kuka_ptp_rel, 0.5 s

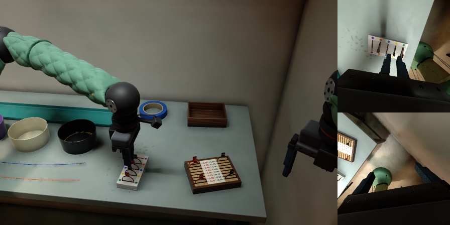R joints 141 65 -125 103 -68 98 -147, 689 -481 257, 0 0 -100, 0 -100 0, 110. L joints 106 31 -96 118 -77 85 -155, 615 -11 86, 0 0 -100, -88 -48 0, 16. Torso joints 502. Camera 206 -521 700, 62 54 -57, 65 -76 0

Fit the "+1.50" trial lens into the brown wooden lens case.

R: PTP_REL {A1 -0.01, A2 0.06, A3 -0.02, A4 0.08, A5 -0.04, A6 -0.04, A7 0.03}
L: PTP_REL {A1 -1.05, A2 -0.30, A3 -1.64, A4 0.53, A5 -1.88, A6 -1.67, A7 0.62}
SET_torso({t1 0.8})
